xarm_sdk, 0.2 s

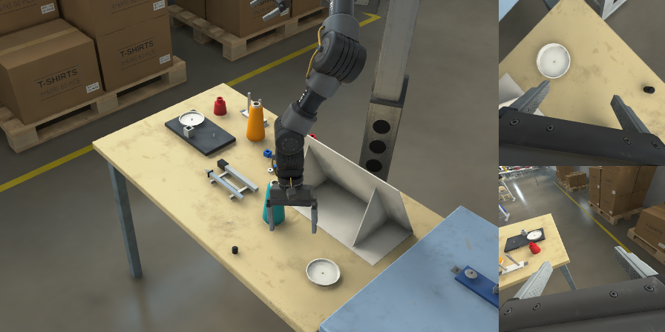R 461 -277 252, 69 58 -42, 68 -73 10, 110. L 50 730 103, -18 33 -93, 98 9 -16, 108. Camera -158 1782 1211, 23 -73 -64, -95 -31 1
right.set_servo_cartesian([461.4, -276.9, 251.6, 166.2, -64.2, 55.2])
right.set_gripper_position(850)
left.set_servo_cartesian([50.4, 730.2, 102.5, -170.0, -19.7, 91.6])
left.set_gripper_position(834)

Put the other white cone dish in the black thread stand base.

right.set_servo_cartesian([461.7, -277.0, 251.3, 166.3, -64.2, 55.2])
left.set_servo_cartesian([-5.1, 746.7, 83.8, -174.1, -28.3, 107.8])
